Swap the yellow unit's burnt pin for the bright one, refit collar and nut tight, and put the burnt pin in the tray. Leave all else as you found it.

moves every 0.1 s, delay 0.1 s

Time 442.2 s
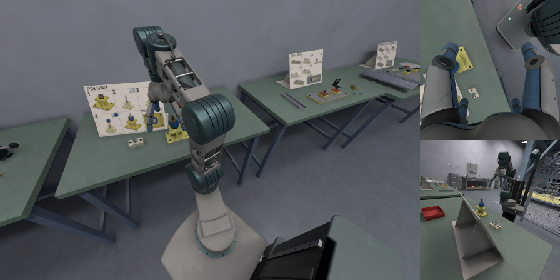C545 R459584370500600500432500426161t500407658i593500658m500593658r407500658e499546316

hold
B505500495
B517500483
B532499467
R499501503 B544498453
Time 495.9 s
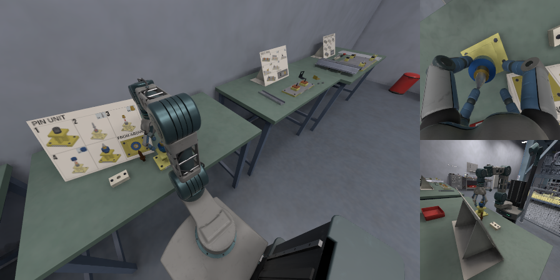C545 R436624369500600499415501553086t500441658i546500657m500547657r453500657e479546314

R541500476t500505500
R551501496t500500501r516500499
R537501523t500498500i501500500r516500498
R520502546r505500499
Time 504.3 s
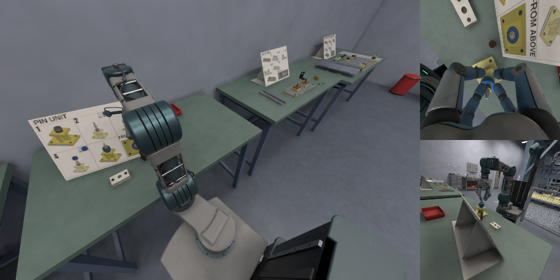C545 R425609366500600500555500583027t500475655i522500655m500521655r478500654e469546309

R469534497500509501500t500503499i494500498m500494498r505500498
R482528498500507501500t500496503i507500504m500508504r493500504
R493519499501504501500t500503499i495500499m500496499r505500499
R499509500501502501500t500498502i506500503m500506503r495500503
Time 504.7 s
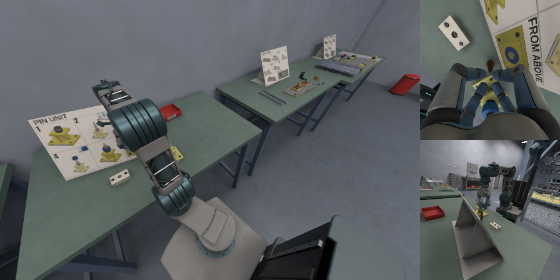C545 R412622364501600499566500575023t500477656i519500655m500519655r480500655e460547313

R500503500t500499501
hold
hold
R500510500i501500500
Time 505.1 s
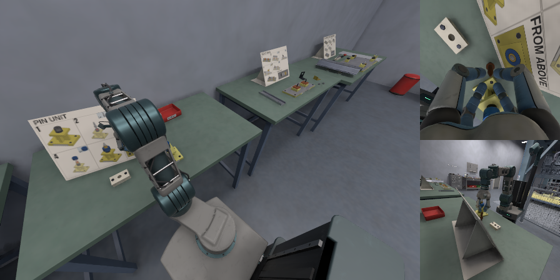C545 R411625364500600500567500574029t500475657i524500657m500524657r476500657e460547312

R500520500t500505500i495500500m500495500r505500500
R501527500
R501527500t500505500i495500500m500494500r505500500
R500522500t500505500i494500500m500494500r505500500
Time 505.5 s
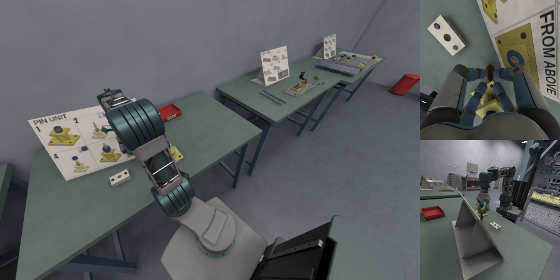C545 R412631365500600500567500574024t500479657i522500658m500521658r479500658e459547313

R500515501t500505500i494500500m500494500r505500500
R500508500t500505500i494500500m500494500r505500500
Rt500505500i494500500m500497500r505500500
Rt500505497i491500495m500490495r509500495
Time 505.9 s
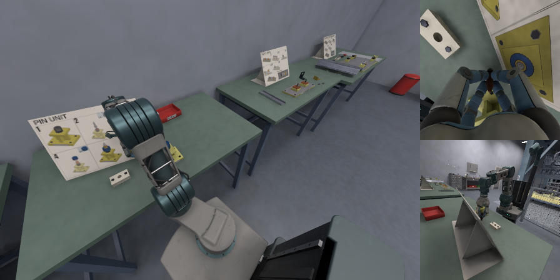C545 R412638365500600500567500574013t500484658i516500658m500516658r484500658e457548315

Rt500516490i475500484m500474483r525500484
Rt500525482i462500470m500460469r538500470
Rt500527480i459500466m500458465r541500466
R500497500t500526482i460500467r540500468
